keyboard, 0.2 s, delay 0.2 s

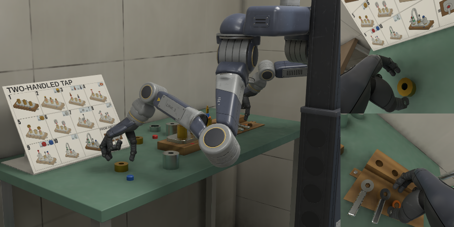R 302 423 1967, 0 100 0, -69 0 72, 40, tips 15 19 124, 24 74 125, 6 75 126, -10 41 66, -21 39 59. L -159 441 1435, 0 100 0, 98 0 -18, 59, tips 15 -10 124, 24 -83 125, 7 -84 125, -10 -40 66, -21 -39 59. Base. Camera 487, 0 20 98, 100 0 0

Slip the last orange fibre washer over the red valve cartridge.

R> d4 f4 w5 e1 L> x1
